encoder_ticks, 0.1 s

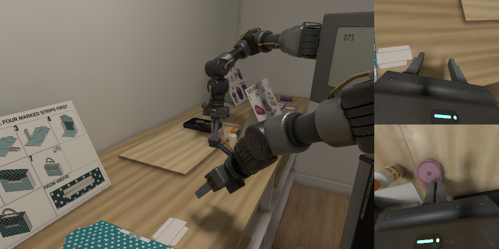R joints 91 92 -121 113 -62 -12 -115, 276 -572 58, 1 -1 -100, 69 -73 1, 5. L joints 81 12 -116 97 -21 -20 96, 519 -72 77, 26 -60 -75, -92 -40 0, 60. Torso joints 785. Base. Camera 825 586 491, -32 -90 -30, -94 33 4
3088,3099,670,3336,1340,1913,735,5,2971,2186,729,3150,1807,1815,3135,60,785,0,0,2048

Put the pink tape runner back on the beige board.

3086,3098,669,3335,1344,1912,734,0,2971,2186,729,3151,1808,1815,3135,60,785,0,0,2048
